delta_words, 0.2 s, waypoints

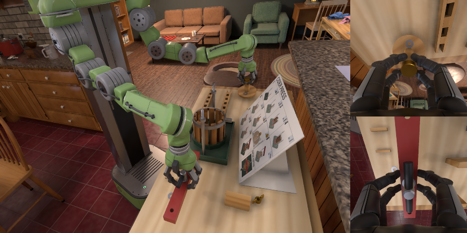R -30 547 399, 0 100 1, 93 0 -36, 29, tips 18 -22 145, 18 23 146, -18 23 146, -18 -22 146. L 377 540 1061, 17 96 22, -85 3 53, 5, tips 19 11 145, 18 -10 145, -18 -10 145, -18 11 146. Base. Camera 668, -6 58 81, 99 11 0

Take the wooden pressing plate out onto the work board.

R up 3 tipaway 0 close 15t500528487i500458477m500459477r500541477 L left 9 up 1 near 13 tipaway 7 tipright 5 close 5t499494497i502510496m502507497r502491496 B500500500
